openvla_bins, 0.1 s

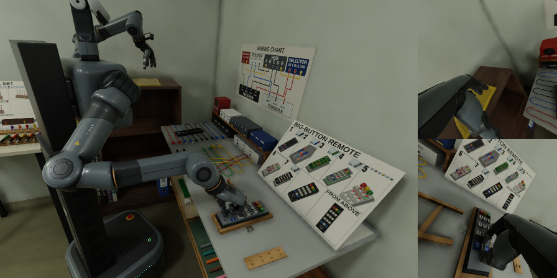R 75 249 662, -2 89 45, 100 -1 7, 6, tips 17 31 123, 25 61 125, 6 44 75, -13 40 67. L -351 -430 1153, -6 90 44, -15 43 -89, 96, tips 17 13 122, 29 -106 123, 6 -107 125, -18 -107 121. Camera 555, 6 -90 -44

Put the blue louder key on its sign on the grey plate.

128 126 127 128 128 128 15 128 128 128 128 128 128 128 128 128 128 128 128 128 128 128 128 128 128 255 128 128 128 128 128 128 128 128 128 128 128 128
